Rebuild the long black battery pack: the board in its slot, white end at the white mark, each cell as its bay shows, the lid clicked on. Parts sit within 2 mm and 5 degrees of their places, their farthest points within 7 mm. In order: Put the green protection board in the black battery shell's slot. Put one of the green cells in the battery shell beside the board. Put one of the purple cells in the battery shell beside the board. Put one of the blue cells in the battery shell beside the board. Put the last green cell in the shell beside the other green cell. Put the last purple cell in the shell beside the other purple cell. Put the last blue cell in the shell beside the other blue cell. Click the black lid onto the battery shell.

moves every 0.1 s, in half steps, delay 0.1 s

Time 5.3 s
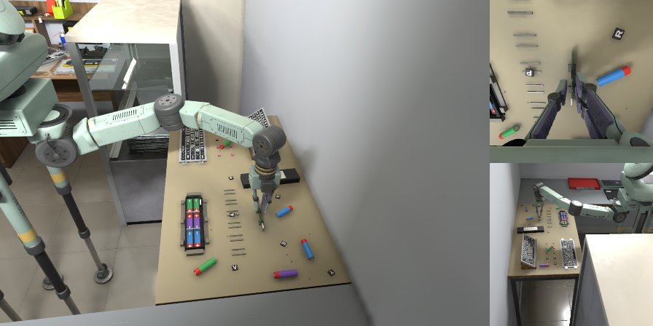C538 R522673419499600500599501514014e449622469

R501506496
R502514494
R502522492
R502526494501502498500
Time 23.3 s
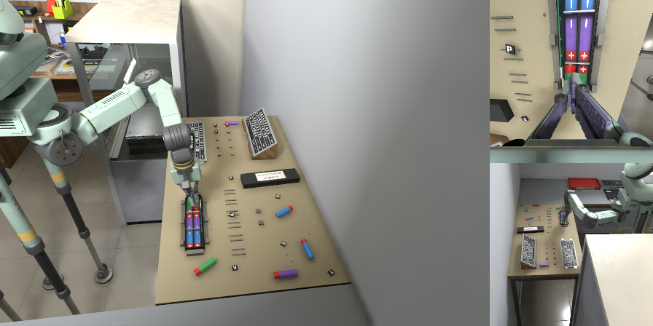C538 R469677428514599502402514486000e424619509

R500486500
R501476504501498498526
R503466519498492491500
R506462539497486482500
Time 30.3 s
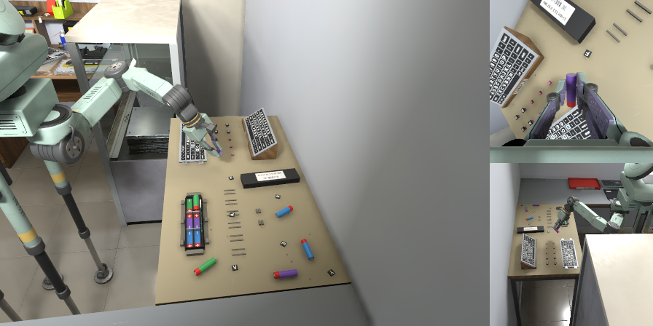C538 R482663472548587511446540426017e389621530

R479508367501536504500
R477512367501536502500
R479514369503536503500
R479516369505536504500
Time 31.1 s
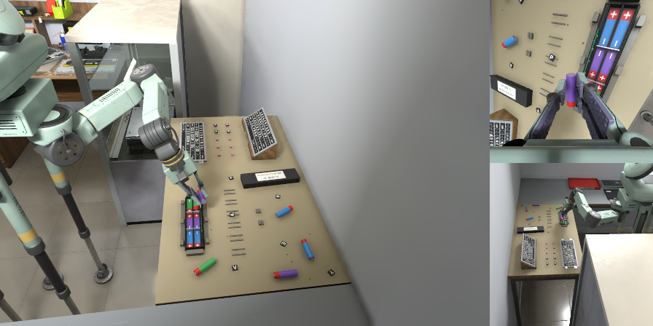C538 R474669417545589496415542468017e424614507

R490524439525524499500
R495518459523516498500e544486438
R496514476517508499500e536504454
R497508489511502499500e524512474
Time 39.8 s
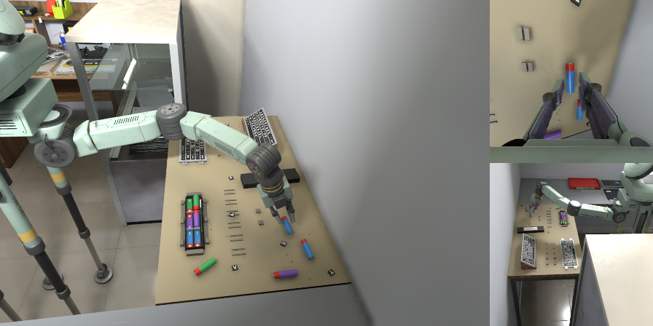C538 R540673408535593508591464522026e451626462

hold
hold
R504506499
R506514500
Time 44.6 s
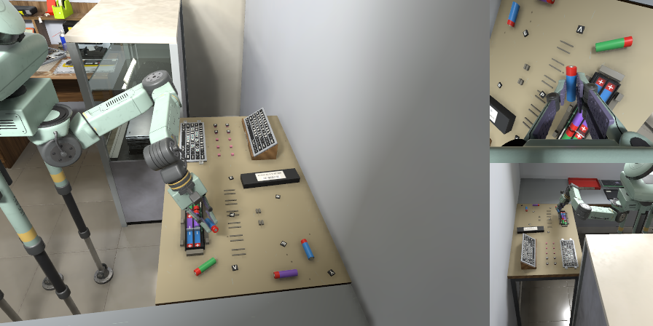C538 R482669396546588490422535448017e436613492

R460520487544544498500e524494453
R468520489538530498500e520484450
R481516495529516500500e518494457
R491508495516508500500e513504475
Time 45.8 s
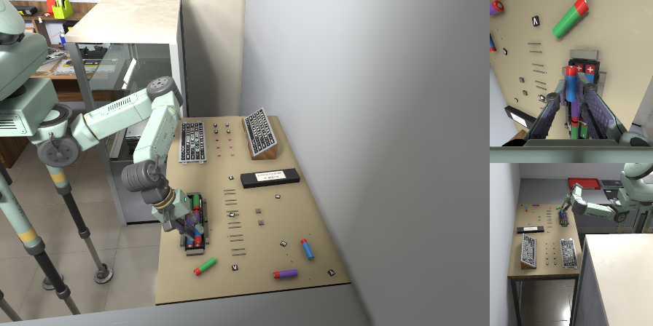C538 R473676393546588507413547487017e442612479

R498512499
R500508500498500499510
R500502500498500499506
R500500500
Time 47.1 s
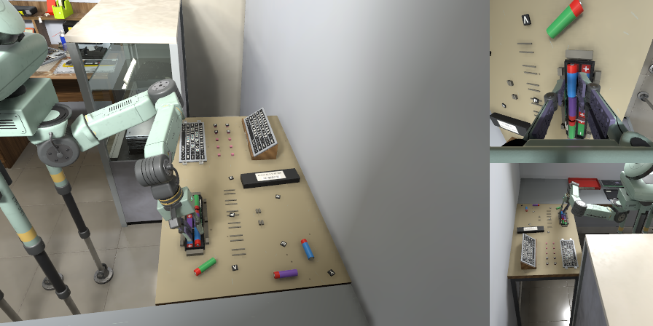C538 R474675393525597503404525486018e443616480

R506498502495500524500
hold
R500500500499500502500
R500500500
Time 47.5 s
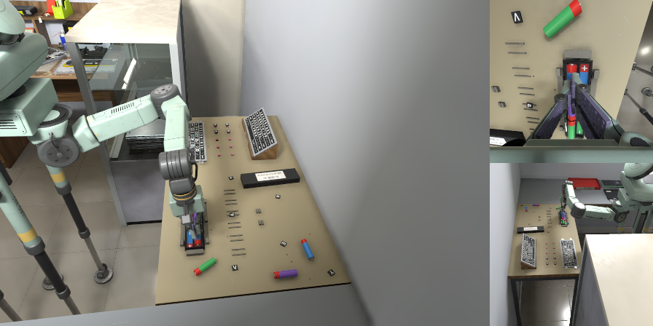C538 R474674394514599501402514485000e444619480

R500508500
R500516500
R500518500
R500518500
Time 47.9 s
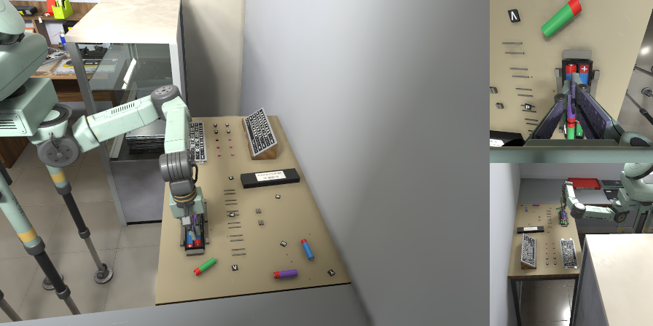C538 R474676394514599501402514485000e444620480

R500520500
R502520501502500501500
R504520501
hold
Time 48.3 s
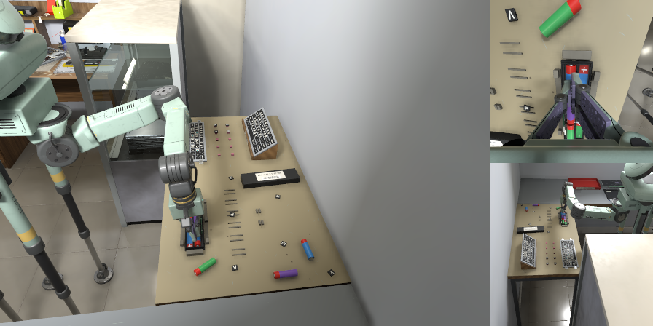C538 R474677393514599502402514485000e444620480

hold
R502506501
R500496500
R500488500
R501480498499502498526
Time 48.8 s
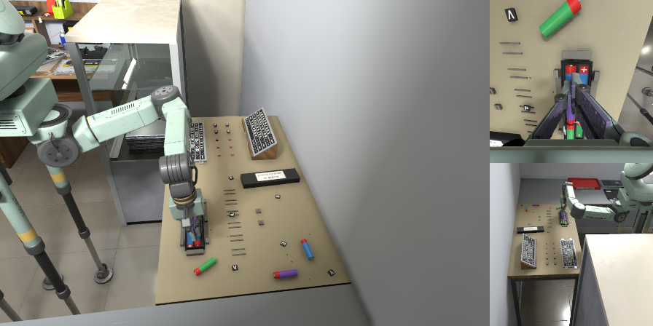C538 R474677394514599502402514485000e444619480

R503476490493510490500
R503476480486522482500
R506480471486536475500
R508486465490548470500
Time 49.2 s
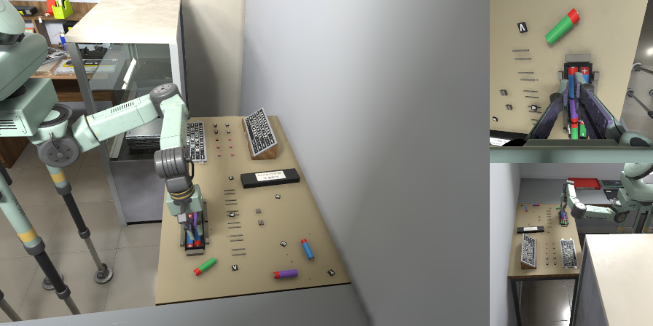C538 R475672391520598496402520492013e443618482

R509494461494556469500
R511498461499558473500
R511500460507558481500
R512502458512558487500
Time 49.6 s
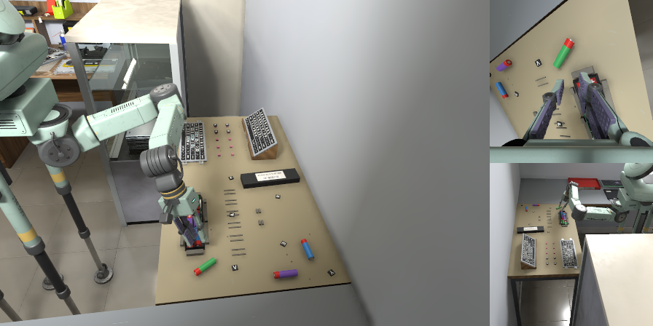C538 R477670383536591479414541531026e443621484

R513506460512554495500e516516473
R514508464510548501500e516520471
R512510472507534506500e513516475
R507510481504524509500e512518480
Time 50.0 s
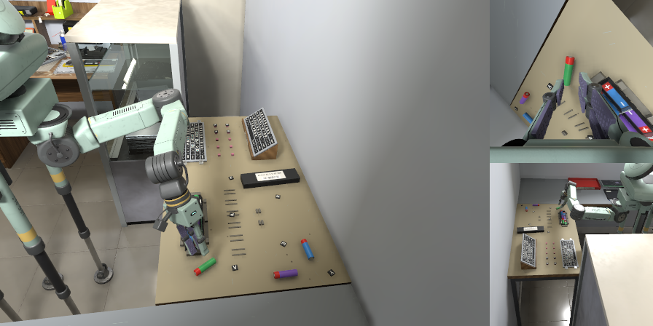C538 R479671376531592475431540560026e445623480

R502506492
hold
R500500500
R502500501500500500500
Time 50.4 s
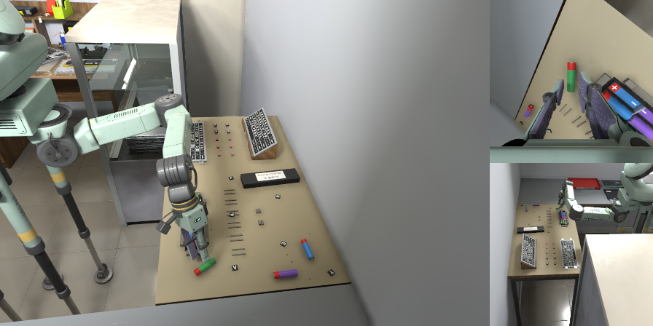C538 R480673373525593473436536568026e447625477

hold
R500500500
hold
R501508498500502500500
R505516495500504500500
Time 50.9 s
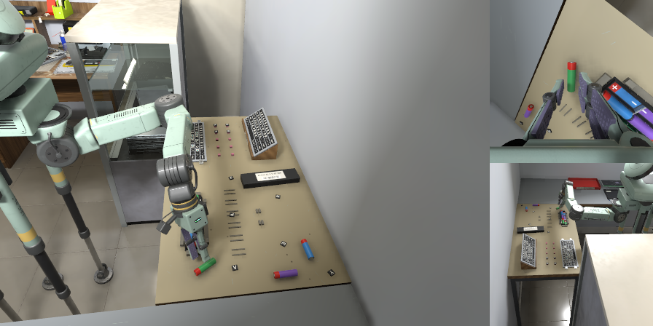C538 R480673373525593473437536568026e447626477

R508524492500504500500
R508528492500504500500
R506526493
R506520493
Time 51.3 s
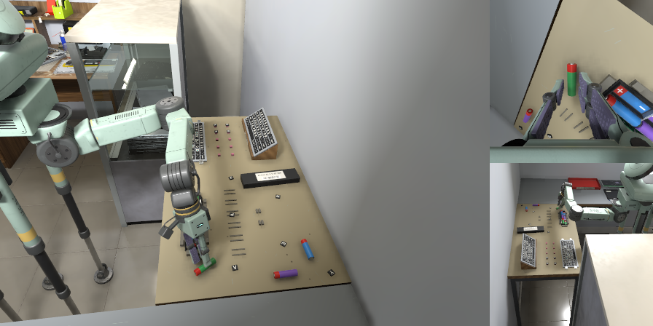C538 R482677372524593473438536570026e448628476

R504512495
R501506498
hold
hold
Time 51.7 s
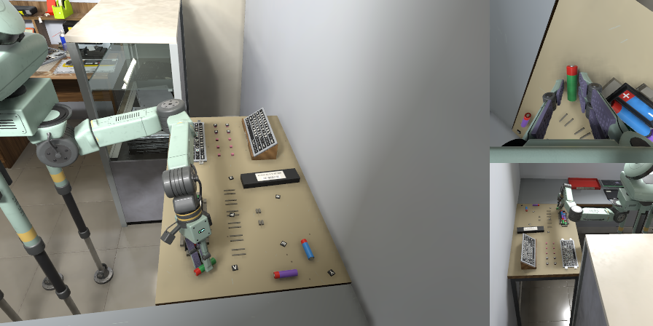C538 R483680371524593473439536570026e448629475

R500500500500500500474
hold
hold
hold
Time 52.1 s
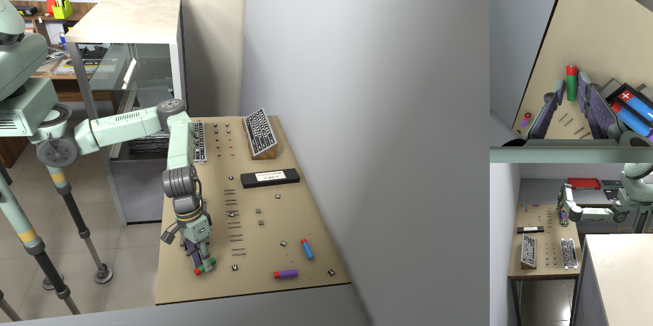C538 R482680371524593473439536570020e448629475

hold
hold
hold
hold
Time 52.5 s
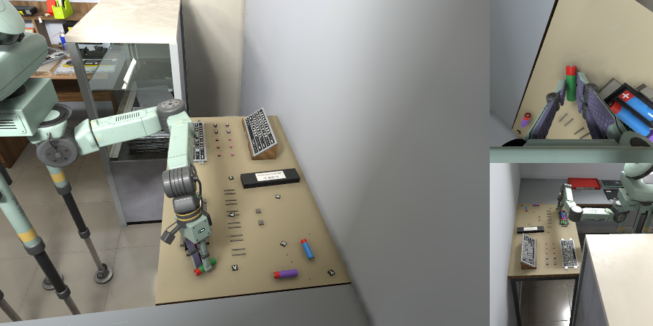C538 R482680371524593473439536570017e448629475

R500492500
R500484500
R499468504501498498500
R495456511501494496500
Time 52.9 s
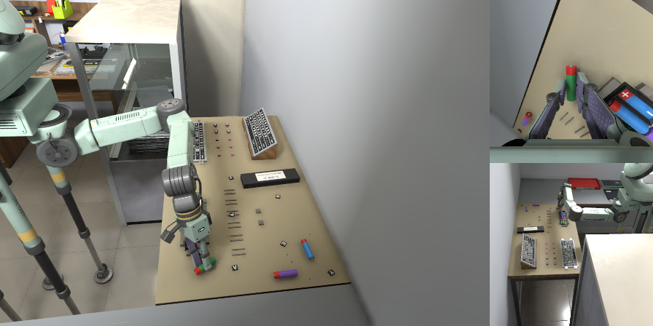C538 R482679371524593473439536570017e448629475

R486454534499484489500
R479460561498474485500
R471468587494464486500
R465476602492458492500
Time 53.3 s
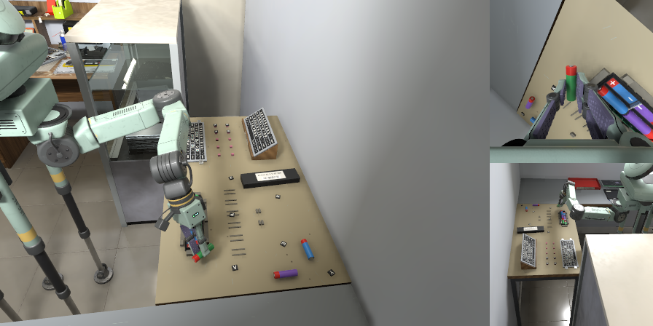C538 R479669380535590476433542561017e442620486

R462488612490454497500
R462496614491454502500e438504588
R463504616492454506500e432508587
R467510609491454510500e433510575
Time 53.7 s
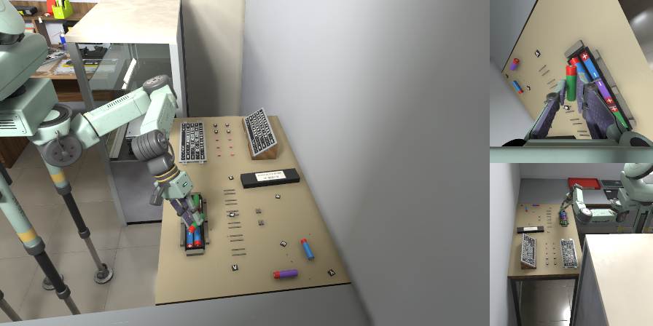C538 R472666400544588481420548537017e432619500

R471516596492452512500e442506559
R475520580496452515500e458504538
R483522562500456516500
R488522544503462518500
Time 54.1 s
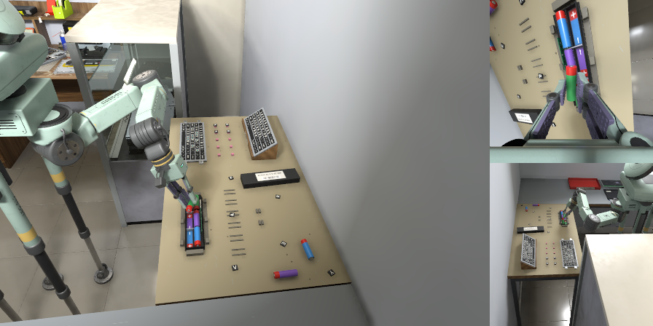C538 R466669420542590491410542506017e420621513

R494520527508470517500
R496516515510480515500
R498508506
R499502502503498503500
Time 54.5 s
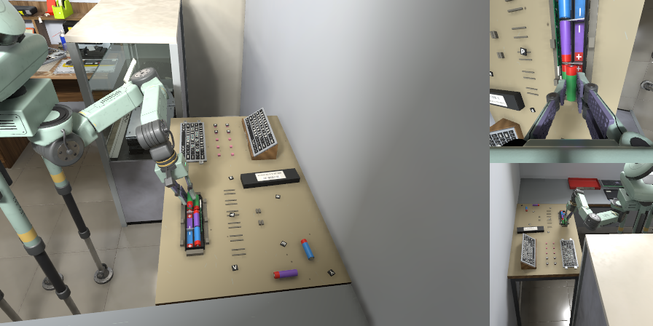C538 R464673427532595503406532487017e420619512

hold
hold
R498506499
R496512499
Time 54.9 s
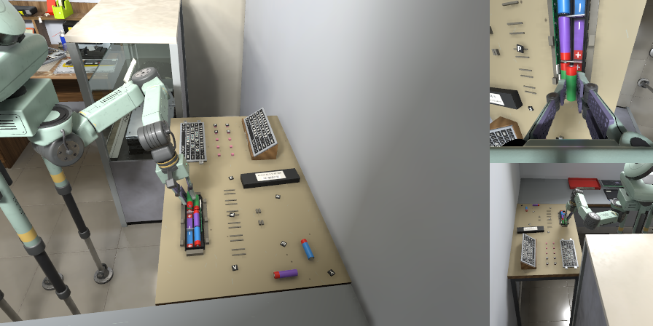C538 R464674427531595504406531486017e421618511

R496518499
R496518499
R498512499
R500508500502500501510
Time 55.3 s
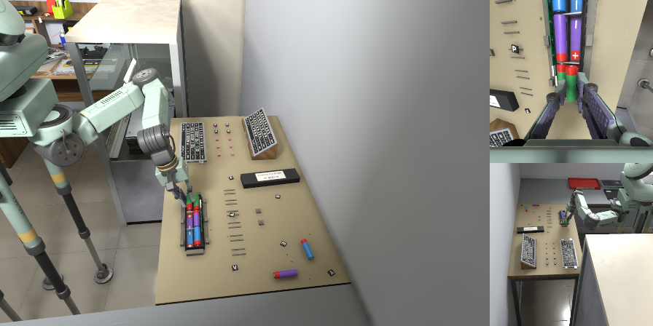C538 R463677427531595504406531486017e421619511

R500502500502500501506
R500500500500500500500
hold
hold
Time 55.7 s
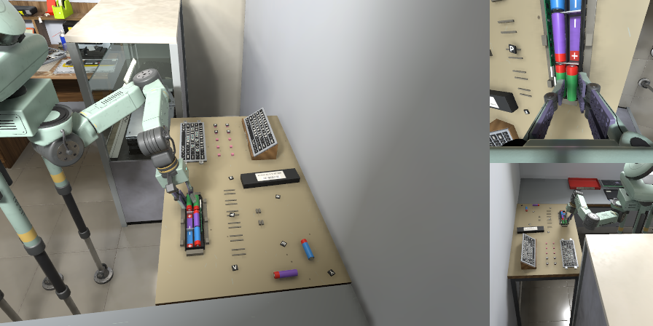C538 R464678427531595505406531486023e421619511

hold
R496492499
R494484498499500502500
R498482499499500512500
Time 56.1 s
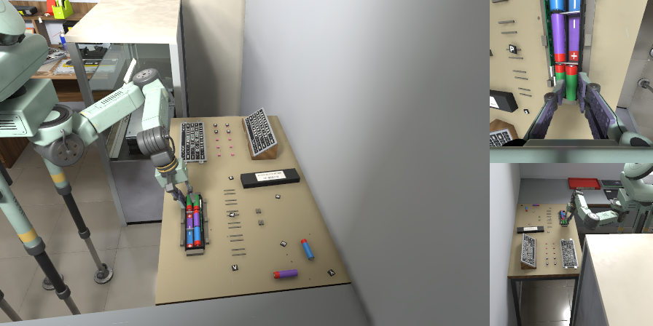C538 R463676427530595505406531486023e421619511

R504488499496500522488
R506494500495500524500
R506498502497500520500
R504500501499500512500
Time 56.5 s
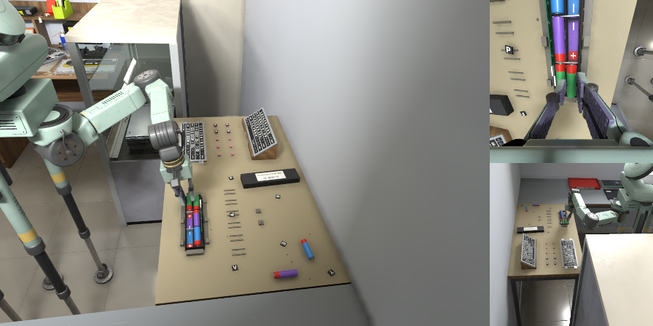C538 R464674427518598502403518486015e423620510

hold
R500500500
R500500500500500500489
R500500500
